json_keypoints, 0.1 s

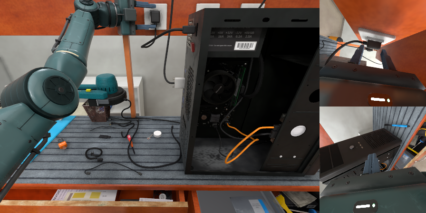R 356 -566 1197, 80 37 -47, -43 -20 -88, 0. L 727 29 1392, 53 -85 -1, 0 -1 100, 50. Base. Head 0 29. Camera 120 0 1365, 88 0 -48, 0 -100 0
{"right": {"points": [259.9, -610.6, 1253.0, 360.2, -563.8, 1205.6, 351.7, -567.7, 1187.9]}, "left": {"points": [663.7, 130.9, 1393.5, 726.8, 28.4, 1427.1, 727.0, 29.4, 1357.5]}, "base": [0.0, 0.0, 0.000], "head": [0.001, 0.498]}

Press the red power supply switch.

{"right": {"points": [260.0, -610.6, 1253.0, 361.4, -563.3, 1207.7, 350.8, -568.2, 1185.7]}, "left": {"points": [657.7, 143.9, 1393.5, 720.7, 41.4, 1427.1, 720.9, 42.4, 1357.5]}, "base": [0.1, 0.0, 0.000]}
